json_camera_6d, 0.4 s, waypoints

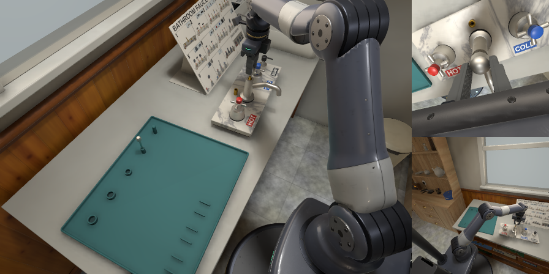R 157 -240 876, 1 59 80, 50 -70 51, 29. Base. Camera 749, -2 -59 -81
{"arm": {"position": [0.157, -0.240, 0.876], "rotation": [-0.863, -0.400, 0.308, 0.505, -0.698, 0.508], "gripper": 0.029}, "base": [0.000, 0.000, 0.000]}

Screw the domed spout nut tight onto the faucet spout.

{"arm": {"position": [0.156, -0.239, 0.875], "rotation": [-0.863, -0.400, 0.308, 0.505, -0.698, 0.508], "gripper": 0.000}, "base": [0.000, 0.000, 0.000]}
